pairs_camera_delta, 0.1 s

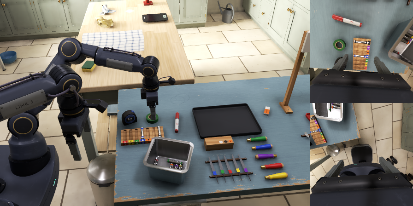R -221 119 851, 4 79 61, -5 61 -79, 110. L -10 34 1223, 4 79 61, 7 61 -79, 80. Camera 928, -4 -79 -61

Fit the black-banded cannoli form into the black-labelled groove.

R: position x=+0 y=+0 z=+0 rotation rx=+0.0 ry=+0.0 rz=-0.1 | L: position x=-1 y=-2 z=-2 rotation rx=+0.0 ry=+0.0 rz=+0.1
